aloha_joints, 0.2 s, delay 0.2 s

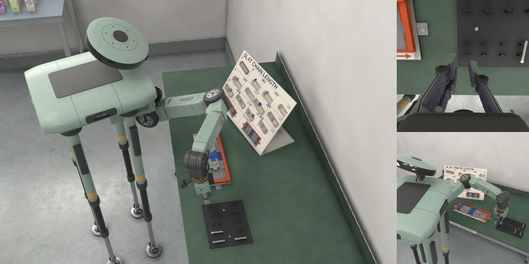R joints 39 116 84 93 72 99 64, 263 -516 951, 17 -4 -99, -30 -95 -2, 20. Torso joints 573. Base. Camera -173 -1364 2349, 29 62 -73, 90 -43 -1
[0.686, 2.030, 1.468, 1.628, 1.252, 1.730, 1.111, 0.17, 0.573, 0.000, 0.000, 0.000]

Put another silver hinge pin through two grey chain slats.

[1.039, 1.997, 1.645, 1.219, 1.396, 1.751, 1.218, 0.17, 0.573, 0.000, 0.000, 0.000]
